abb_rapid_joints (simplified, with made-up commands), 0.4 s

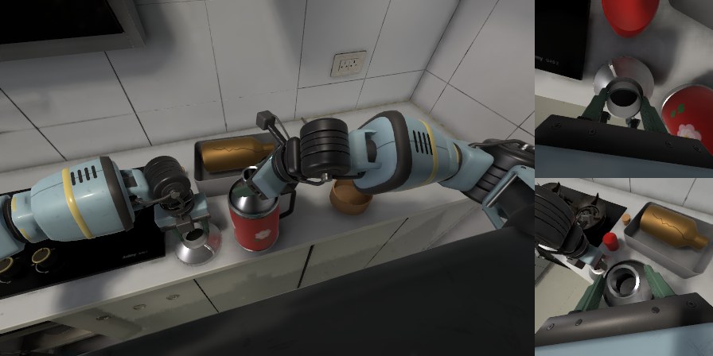R joints 78 43 -70 129 -131 69 40, 445 -71 231, 50 46 -74, 68 -73 1, 68. L joints 88 24 -97 93 -105 78 75, 451 86 64, -1 0 -100, 7 -100 0, 54. Torso joints 490. Base. Head -16 49. Camera 124 -21 610, 63 -18 -76, -27 -96 0
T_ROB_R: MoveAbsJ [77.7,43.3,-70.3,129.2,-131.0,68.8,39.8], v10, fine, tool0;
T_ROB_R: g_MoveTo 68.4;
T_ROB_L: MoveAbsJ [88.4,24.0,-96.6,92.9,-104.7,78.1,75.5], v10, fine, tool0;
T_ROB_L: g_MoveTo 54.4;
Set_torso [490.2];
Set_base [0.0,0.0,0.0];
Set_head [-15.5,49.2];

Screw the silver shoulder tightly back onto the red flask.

T_ROB_R: MoveAbsJ [79.8,45.0,-68.1,131.9,-127.3,71.0,40.2], v80, fine, tool0;
T_ROB_L: MoveAbsJ [88.3,24.0,-96.6,92.9,-104.7,78.1,75.4], v10, fine, tool0;
T_ROB_L: g_MoveTo 44.9;
Set_base [0.1,-0.1,0.0];
